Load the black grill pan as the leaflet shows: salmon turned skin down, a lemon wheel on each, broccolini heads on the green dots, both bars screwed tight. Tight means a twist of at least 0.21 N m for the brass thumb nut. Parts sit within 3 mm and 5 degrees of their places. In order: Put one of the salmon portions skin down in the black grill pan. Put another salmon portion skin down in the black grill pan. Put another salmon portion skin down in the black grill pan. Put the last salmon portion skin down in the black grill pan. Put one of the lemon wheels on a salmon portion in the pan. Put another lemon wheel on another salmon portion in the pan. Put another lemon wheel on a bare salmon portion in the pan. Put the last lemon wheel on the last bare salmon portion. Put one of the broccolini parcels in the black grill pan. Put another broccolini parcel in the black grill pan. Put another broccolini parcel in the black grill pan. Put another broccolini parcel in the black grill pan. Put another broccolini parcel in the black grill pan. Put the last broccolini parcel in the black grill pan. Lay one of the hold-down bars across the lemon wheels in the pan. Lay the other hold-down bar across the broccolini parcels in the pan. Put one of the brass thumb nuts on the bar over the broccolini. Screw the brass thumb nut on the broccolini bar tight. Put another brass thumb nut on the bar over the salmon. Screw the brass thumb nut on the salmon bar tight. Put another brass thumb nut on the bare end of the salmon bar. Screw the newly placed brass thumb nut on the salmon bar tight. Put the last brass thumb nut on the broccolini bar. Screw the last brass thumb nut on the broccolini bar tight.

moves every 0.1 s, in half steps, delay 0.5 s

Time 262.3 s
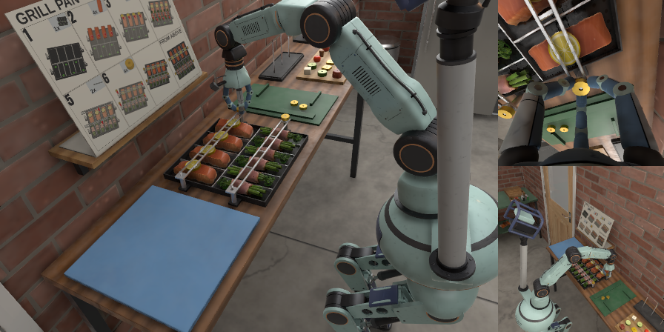C538 R477657528500600500506500600021t500482646i517509646m485510646e539572472

R500498500500616500500
R500498500502618499500
R500498500502606499500
R499498498500588500500
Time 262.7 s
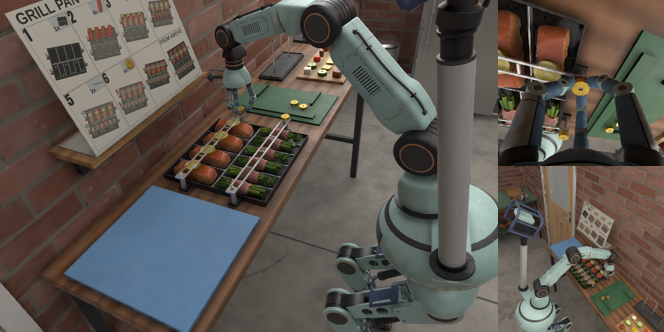C538 R477657528500600500581500558021t500481646i517509646m484509646e539571472

R500498500500560500500
R500498500500528500500
hold
hold
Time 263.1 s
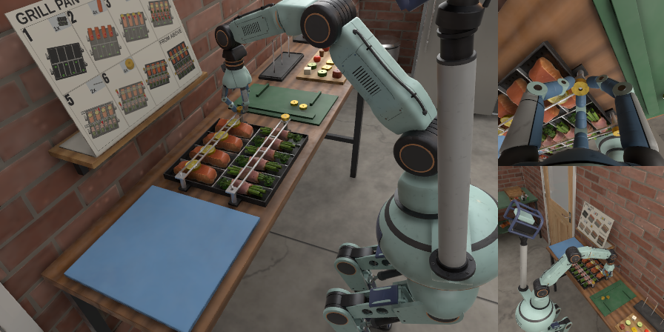C538 R477657528501600500597500477021t500481646i516509646m484509646e539571472

R500498500500500500500
hold
Rt500508497i491495496m508493496
Rt500501499i498499499m502499499
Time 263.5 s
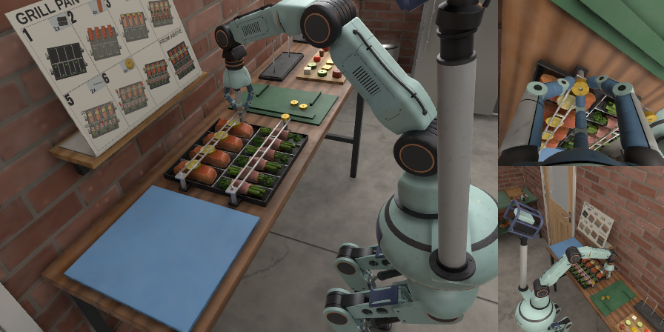C538 R477657528500600500588500452021t500481646i516509646m484509646e539571472

Rt500498500i501501500m499501500
Rt500496500i503502500m497502500
Rt500495500i505503500m495503500
Rm495503500
Rm497502500
Rt500499500
R500500500500490500500
R500498500500464500500
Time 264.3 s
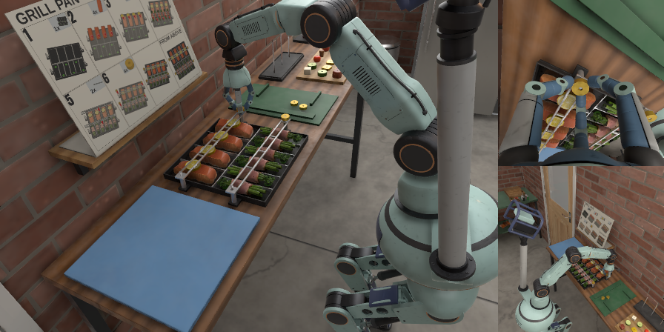C538 R477657528500600500588500452028t500478646i519511646m481511647e539571472

R500498500500436500500
R500498500500408500500
R500498500500390500500
R500498500500382500500
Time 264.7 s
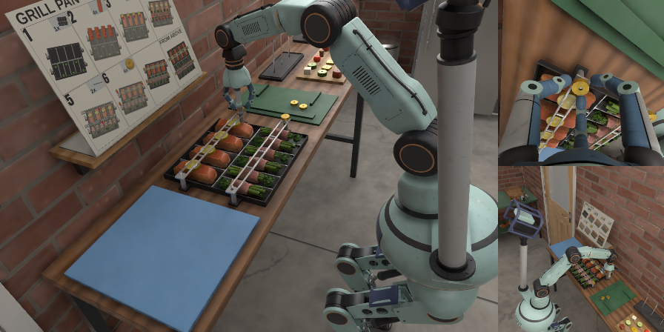C538 R477657528500600500588500452035t500475646i522513647m478513647e539571472

R500498500500382500500
R500500500500382500500
R500500500500382500500
R500500500500382500500
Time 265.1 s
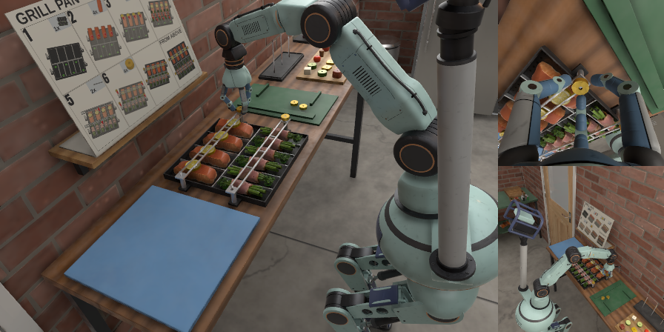C538 R477656528500600500600500495036t500474646i522513647m478513647e539571472

R500500500500380500500
R500500500500382500500
R500500500499382498500
R500500500499382498500
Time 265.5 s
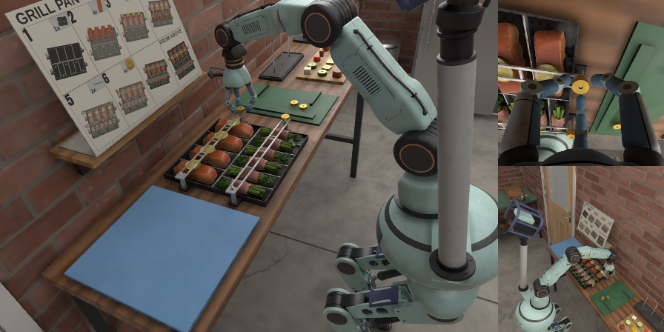C538 R477656528500600501559499581036t500474646i522513647m478513647e539571471

R500500500500382500500
R500500500500380500500
R500500500500380500500
R500500500500380500500
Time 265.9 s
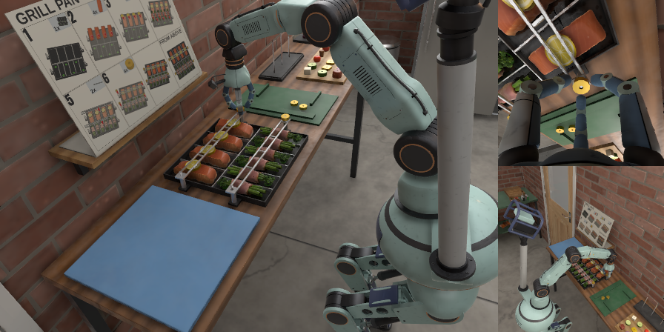C538 R477656528500600501474499597036t500474646i522513647m478513647e540571471

R500500500500384500500
R500500500500382500500
R500500500500380500500
R500500500500384500500
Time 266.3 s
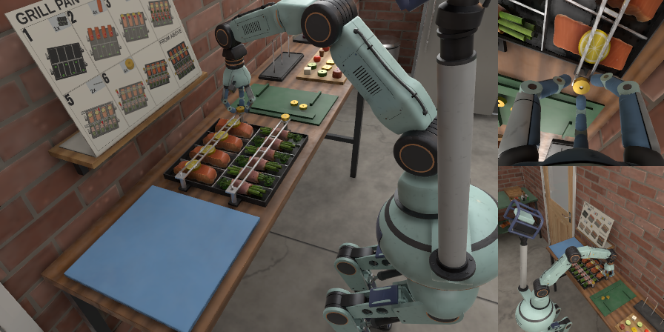C538 R477656528500600501414500551036t500474646i522513647m478513647e540571471

R500500500500384500500
R500502500502384499500
R500502500502382499500
R500502500500382500500
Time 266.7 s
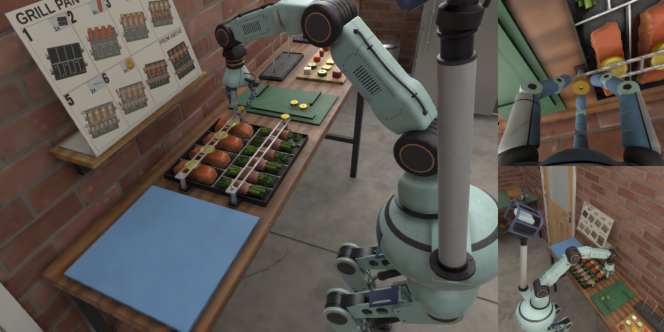C538 R477656528500600500411500455036t500474646i522513647m478513647e540571471

R500502500500390500500
R500502500500410500500
R500500500500436500500
R500500500500470500500
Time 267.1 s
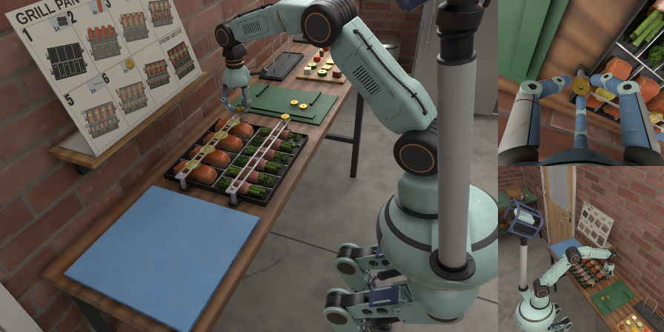C538 R477656528500600500479500402036t500474646i522513647m478513647e539571471

R500500500500492500500
hold
hold
Rt500505500i496498500m504497500
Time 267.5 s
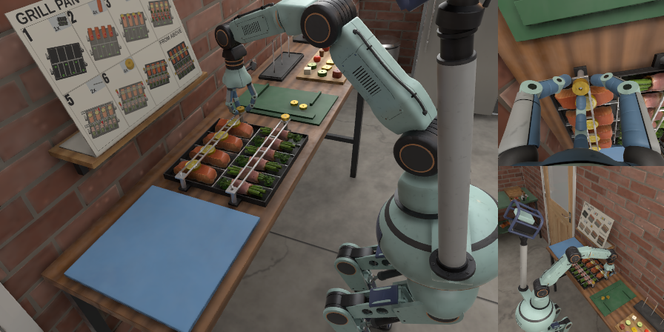C538 R477657528500600500550500413036t500474646i522513647m478513647e539571472

hold
Rt500505500i496498500m504497500
Rt500505500i496497500m505498500
Rt500500499i496497500m505498500
Rt500499500i496497500m501500500
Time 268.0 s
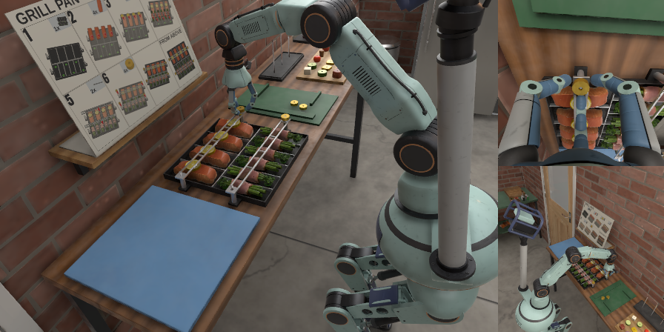C538 R477657528500600500557500418036t500474647i522513647m478513647e539571472

Rt500504499i497499499m504498498
Rt500510497i491496495m510494495
Rt500512495i489494493m513493493
hold
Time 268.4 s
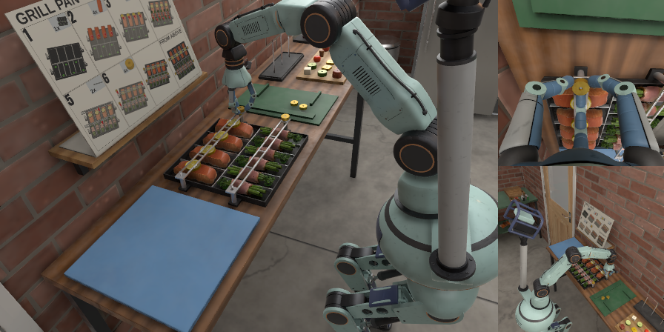C538 R477657528500600500556500417025t500480647i518510647m482510647e539571472

R502500499500510500500t500510496m512493494
R502500499500534500500
R502500499500564500500i488494495m512492494
R500500500500594500500t500512495i486494494m514491493
R500500500500610500500t500513494i485493492m515490491
R500500500500618500500i484493492m516489491
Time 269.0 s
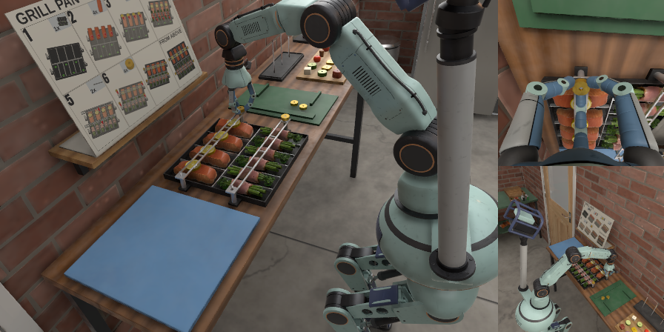C538 R477657528500600500556500417022t500481646i516509646m484509646e539571472

R500500500500618500500t500513494
R500498500500618500500
R500498500500618500500
R500500500500620500500
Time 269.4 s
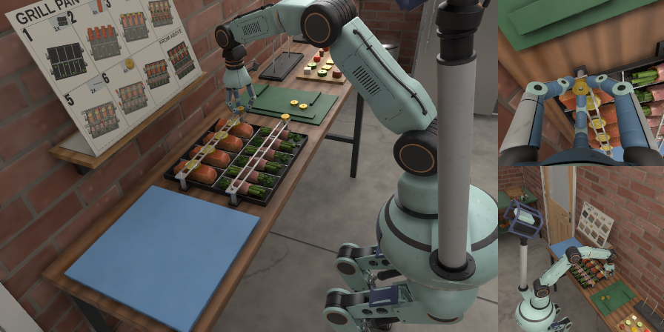C538 R477657528500600500504500400021t500481646i516508646m484510646e539571472

R500500500500618500500
R500498500500616500500
R500498500500618500500i483493491m515488491
R500498500500620500500
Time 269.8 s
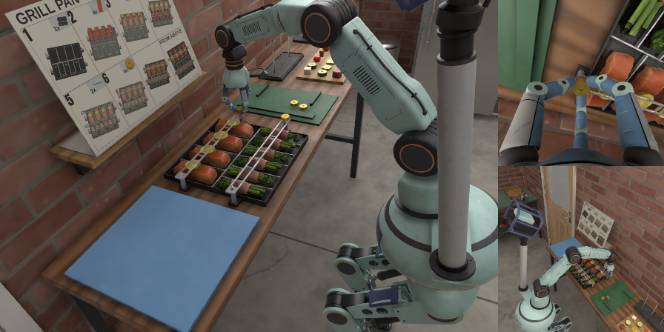C538 R477657528500600500425500433021t500481646i516508646m484510646e539571471

R500498500500618500500
R500498500501616502500
R501498502501618502500
R501498502500620500500
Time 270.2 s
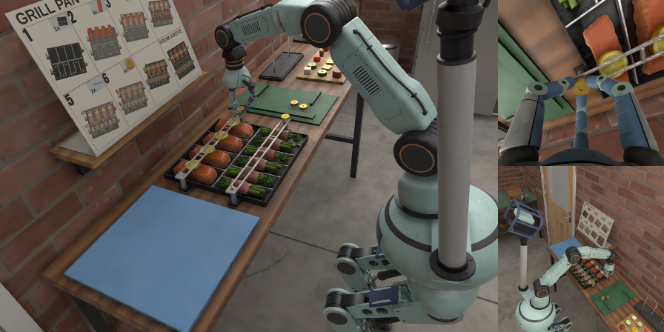C538 R477657528500600501401500516021t500481646i516508646m484510646e539571471

R501498502500620500500
R503498501500618500500
R503498501501616502500
R503498501500618500500
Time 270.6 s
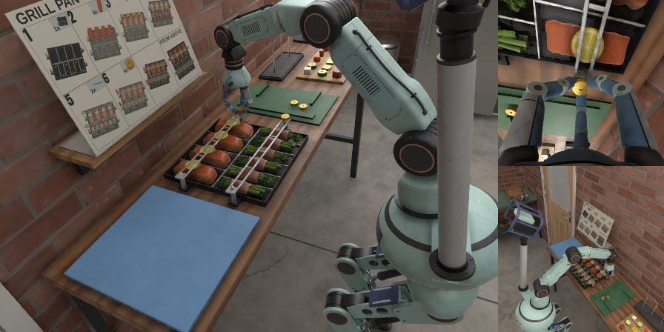C538 R477657528500600501440500580021t500481646i516509646m484510646e539571471

R502498499500620500500
R502498499500618500500
R502498499500616500500i483494491m515488491
R502498499500616500500
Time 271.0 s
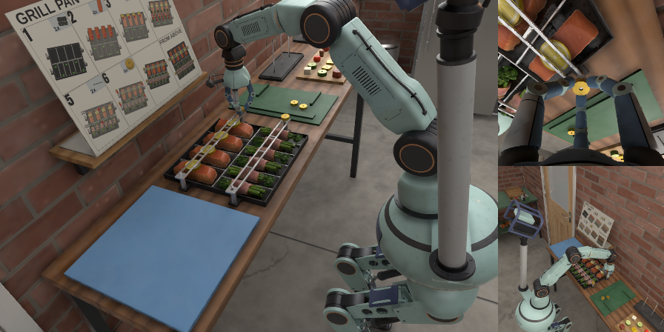C538 R477657528500600500525500597021t500481646i516509646m484509646e539572472

R502498499500612500500
R502498499500592500500
R502498499500562500500
R502498499500530500500
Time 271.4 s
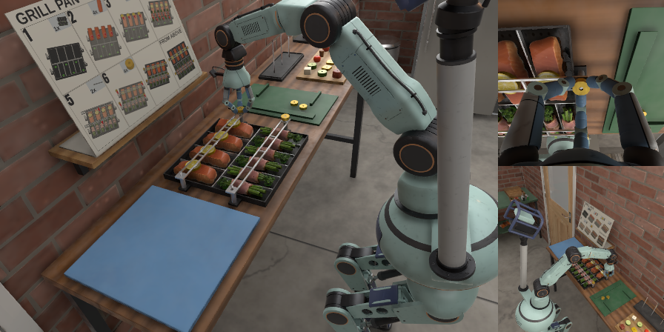C538 R477657528500600500595500532021t500481646i516509646m484509646e539571472

hold
hold
Rt500511495i486494493m513490493
Rt500505498i494498497m506496497
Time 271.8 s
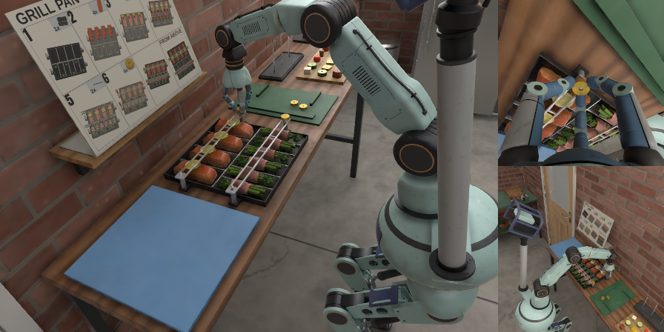C538 R477657528500600500591500459021t500481646i516509646m484509646e539571472

Rt500499500i501500500m499500500
Rt500497500i502501500m498501500
Rt500496500i504502500m496502500
Rt500495500i505504500m495503500
Ri504503500m496503500
Rt500498500
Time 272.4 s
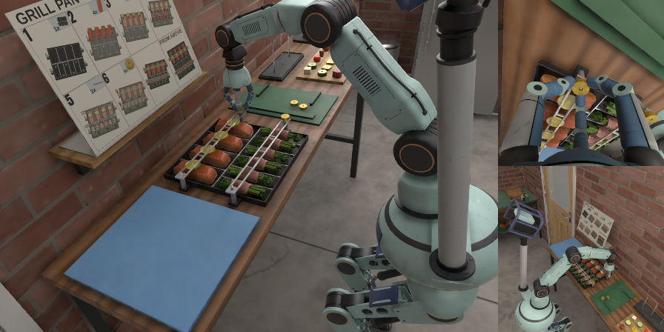C538 R477657528500600500588500452023t500480647i517509646m483509647e540571472

R500500500500498500500
R500500500500480500500
R500498500500454500500
R500498500500424500500
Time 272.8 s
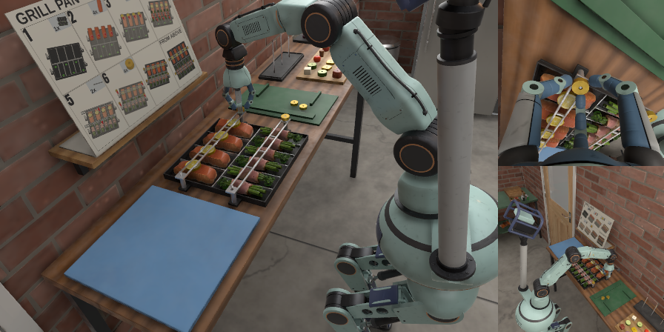C538 R477657528500600500588500452033t500475647i521512646m479511647e540571471

R500498500502402499500
R500498500502390499500
R500500500500388500500
R500500500500388500500
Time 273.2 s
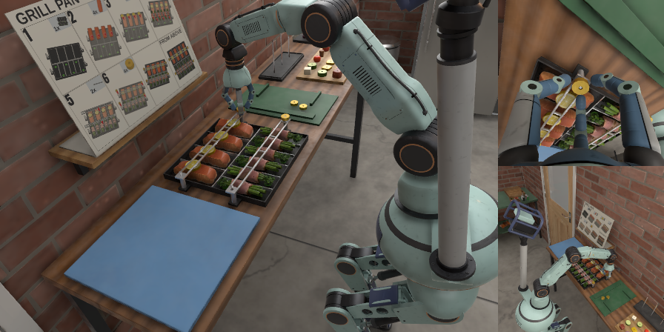C538 R477657528500600500595500468036t500474647i522513646m477513647e540571471

R500500500499388498500
R500500500499386498500
R500500500500388500500
R500500500498386501500
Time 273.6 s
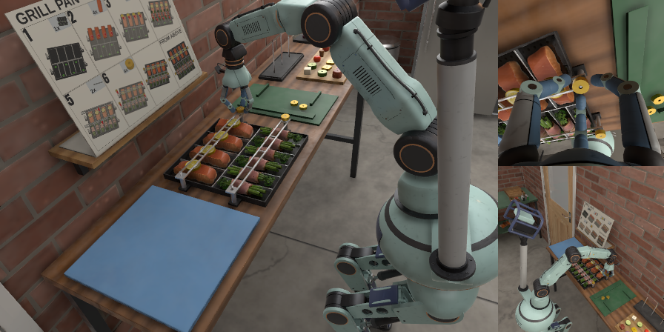C538 R477656528500600501589500545036t500474647i522513646m477513647e540571471

R500500500500386500500
R500502500500388500500
R500500500500386500500
R500500500500388500500
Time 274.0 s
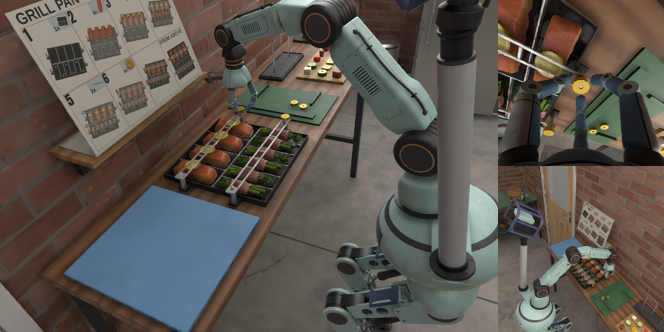C538 R477656528500600501527499596036t500474647i522513646m477513647e539571471

R500500500500388500500
R500500500500390500500
R500500500500386500500
R500502500500388500500
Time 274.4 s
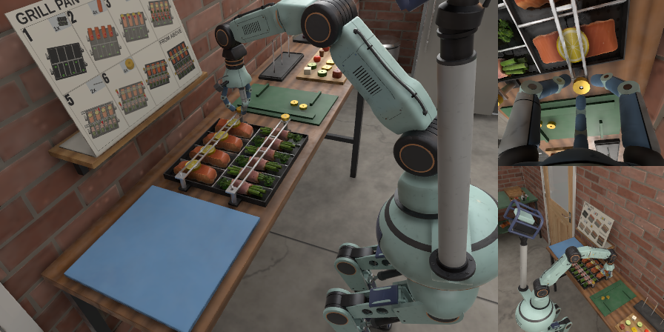C538 R477656528500600500444500583036t500474647i522513646m477513647e540571471

R500502500500390500500
R500502500502404499500
R500502500502424499500
R500502500500456500500
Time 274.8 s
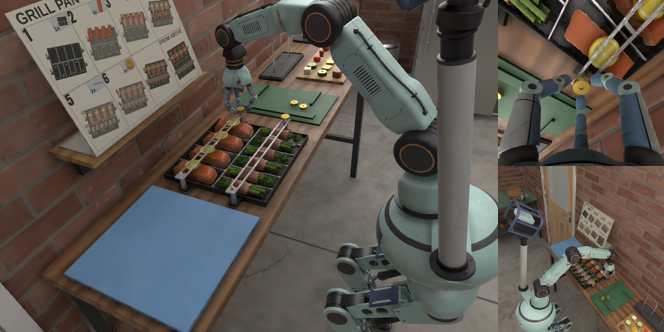C538 R477656528500600500401500513036t500474647i522513646m477513647e540571471

R500502500500484500500
R500500500
hold
Rt500504500i498499500m503498500
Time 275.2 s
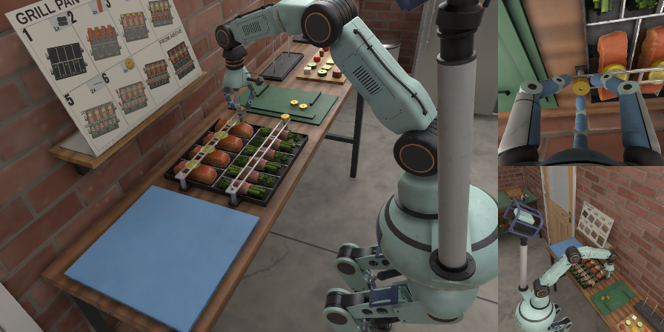C538 R477657528500600500416500445036t500474647i522513646m477513647e539571471

Rt500506500i496498500m505498500
Rm505498500
Rt500506500i496498500m505497500
Rt500505500i496498500m505497500
Rt500501500m500500499
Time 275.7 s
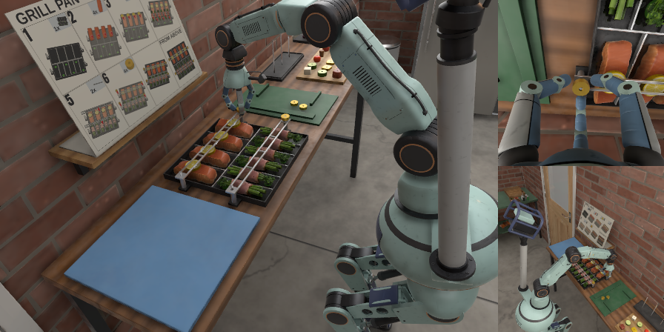C538 R477657528500600500420500440036t500474647i522513646m477513647e539571471

Rt500504498i497498499m505497498
Rt500516492i482489490m520488488
Rt500524486i473484481m530482480
Rt500523487i474485482
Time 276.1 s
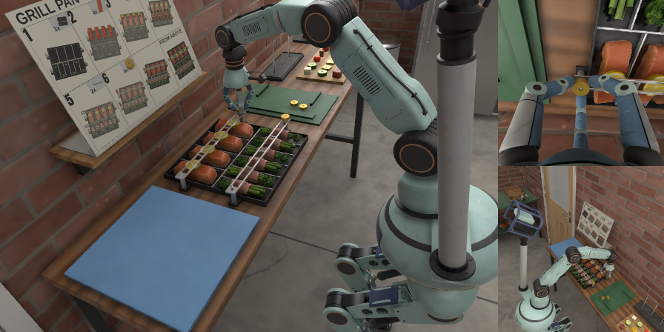C538 R477657528500600501420500440025t500481647i518511646m482511647e539571471

Ri475485483m527483482
R500498500500518500500i476485483
R500498500500544500500
R500498500500572500500
R500498500500592500500
R500498500500602500500t500525485i472483479m528480478
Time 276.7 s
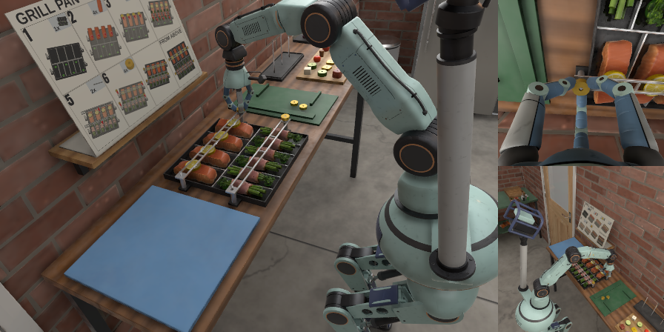C538 R477657528500600500420500440020t500483646i515510646m484510646e539571471

R500498500500606500500t500528483i469482475m531478474
R500498500500606500500t500530481i466480472m534476471
R500498500500606500500
R500498500500606500500
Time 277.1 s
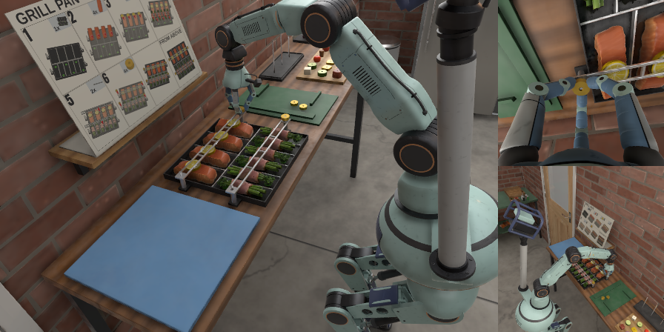C538 R477657528500600501403500475020t500483646i516509646m485511646e539571471

R500498500501604502500m533476471
R502498499501604502500
R502498499500606500500
R501498502500606500500
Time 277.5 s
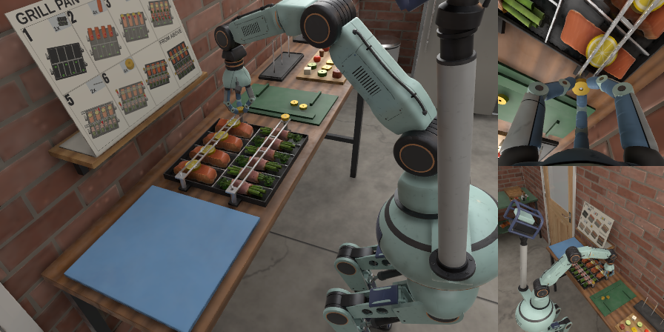C538 R477657528501600500414500551020t500483646i515509645m485510646e539572471

R500498500500604500500
R502498499501604502500t500527484i471483477m528478476
R500498500501604502500t500522488i475486483m523480482
R500498500500590500500t500524487i473486481m524478481
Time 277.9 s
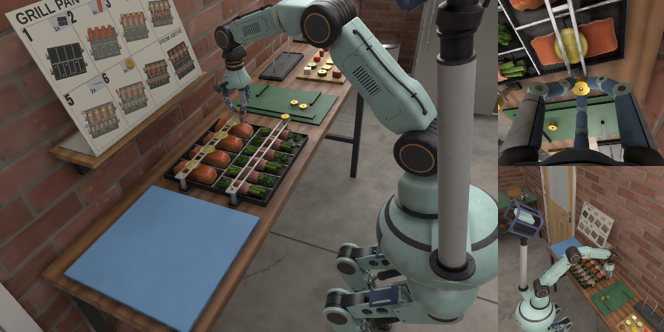C538 R477657528501600500485500599020t500483646i515509645m485510646e539572472

R500498500500568500500t500527484i469485477m526475477
R499498503500542500500t500530481i464484473m528473473
R499498503500518500500t500531480i462485471m529472472
Ri460486470m530479475
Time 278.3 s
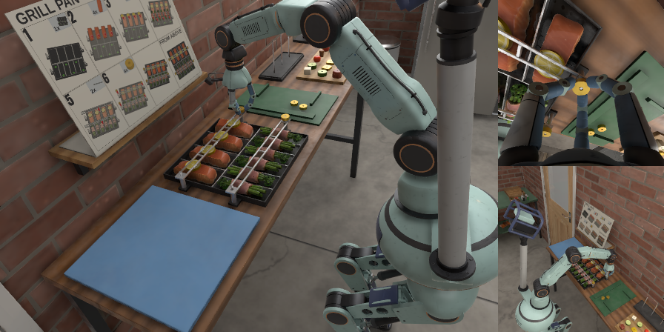C538 R477657528500600500551500586020t500482646i517508646m486511646e539571472

Ri460486471m531482475
Rt500526485i465487476m527484480
Rt500511495i484494493m512493494
Rt500499500i501500500m499500500
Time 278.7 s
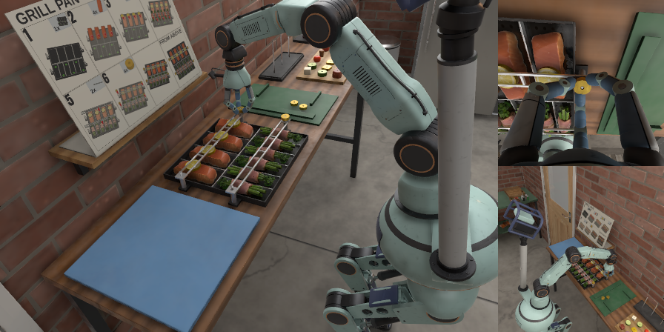C538 R477657528500600500582500557019t500483646i520505646m485505645e539571472

Rt500497500i502501500m498501500
Rt500496500i503502500m496502500
Rt500492499i506507500m493506500
Rt500491499i503506500m492508500
Rt500494500m495506501
Rt500499501i499502501
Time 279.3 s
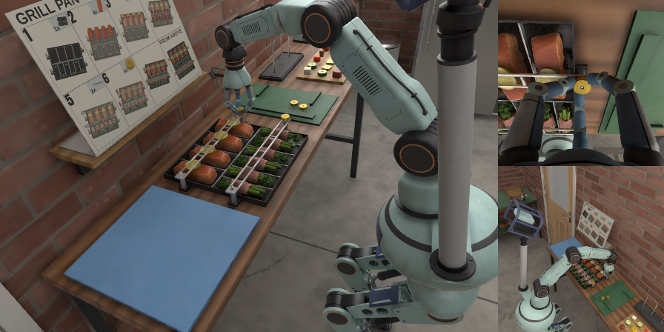C538 R477657528500600500583500556024t500480647i521506646m483506646e539571472

Ri499502501
Rt500501500
Ri500501500
hold
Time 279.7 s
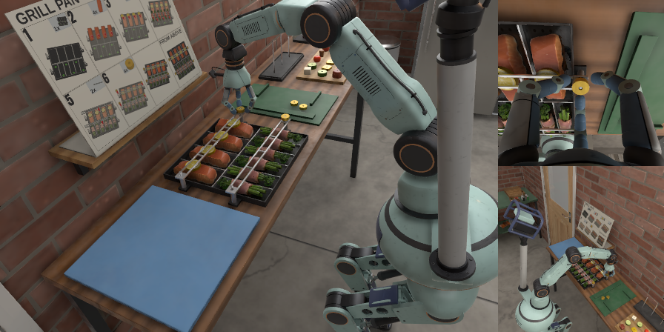C538 R477657528500600500583500556039t500472646i525512646m476512646e539572472

hold
R500490500
R503478501500498500500
R514466507500490500500
R532460515498478501500
R556468525498464501500
R575484536498452501500
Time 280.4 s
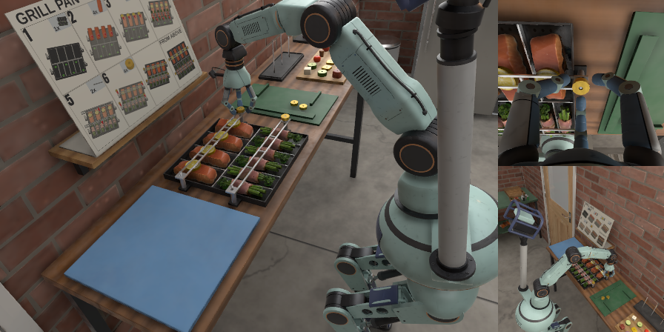C538 R477657528500600500583500556040t500472646i524514647m475514647e539572472

R592500544497442502500
R607512551497434502500
R613518554498430501500
R611520553498430501500
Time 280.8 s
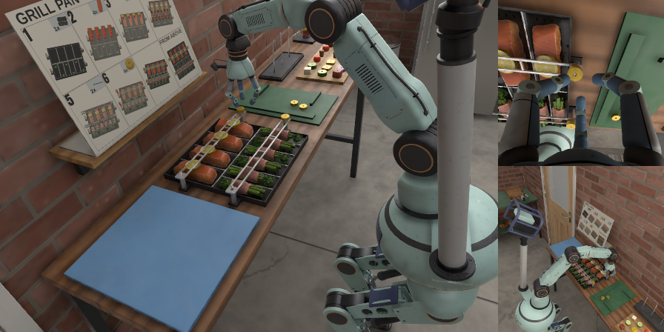C538 R482650530500600499575501566040t500472646i524514647m475514647e542569471

R592522544498442501500
R578524537500452500500
R554520524500466500500
R532514515500480500500
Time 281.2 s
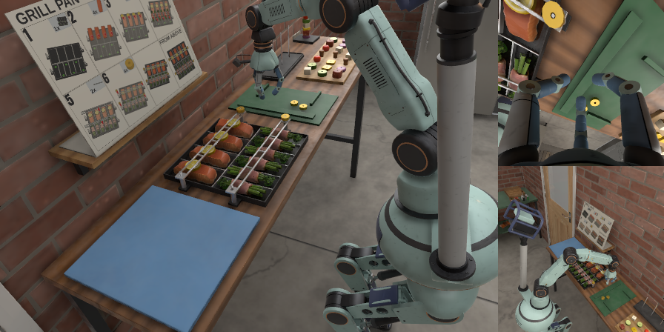C538 R507651542499600497533503594040t500472646i524514647m475514647e553564474

R514508507499490498500
hold
hold
R500512500502500499500
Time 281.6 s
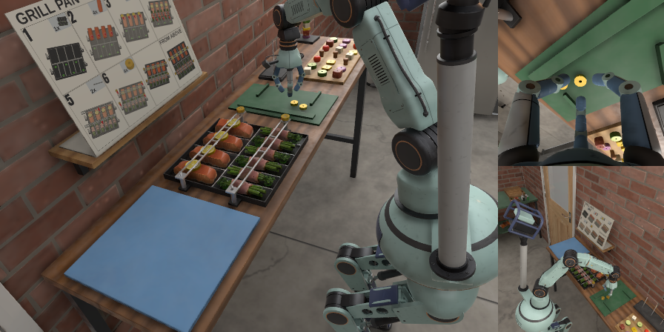C538 R523655550499600496497504600040t500472646i524514647m475514647e558563478

R500526500
R499540498
R499548498
R499540498
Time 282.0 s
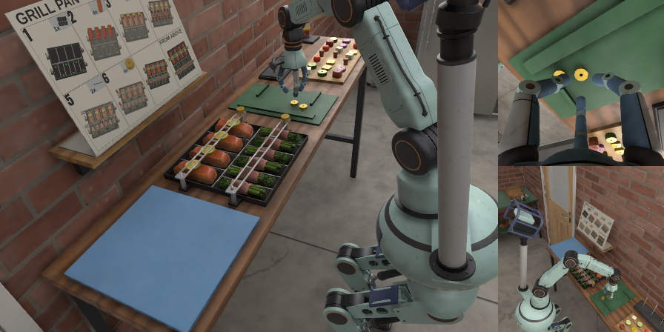C538 R525656551500600495493505600040t500472646i524514647m475514647e558564479

R501528497
R499514498
hold
R500500500
